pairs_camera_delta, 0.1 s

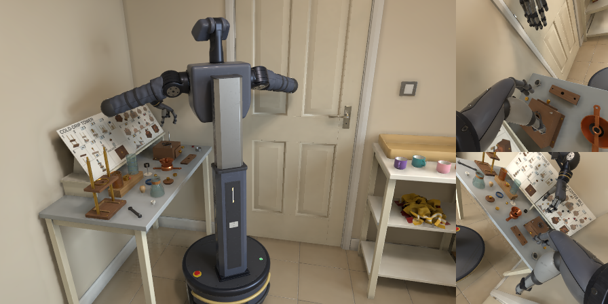R -31 -231 1957, 3 93 36, -99 7 -10, 96, tips 15 -12 123, 21 106 124, 4 106 125, -13 107 122, -28 104 102. L -370 -179 1936, 1 94 35, -75 24 -62, 75, tips 15 -1 125, 23 -90 125, 6 -93 125, -10 -40 66, -22 -39 60. Base. Camera 1541, -3 -93 -36

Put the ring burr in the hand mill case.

R: position x=+0 y=+0 z=+0 index index_x=+0 index_y=+0 index_z=+0 | L: position x=-6 y=+7 z=+43 rotation rx=+0.2 ry=-8.5 rz=-3.0 grip=-7 thumb thumb_x=+0 thumb_y=-2 thumb_z=-1 index index_x=+0 index_y=+5 index_z=+0 middle middle_x=+0 middle_y=+5 middle_z=+0 ring ring_x=+0 ring_y=+0 ring_z=+0 little little_x=+0 little_y=+0 little_z=-1
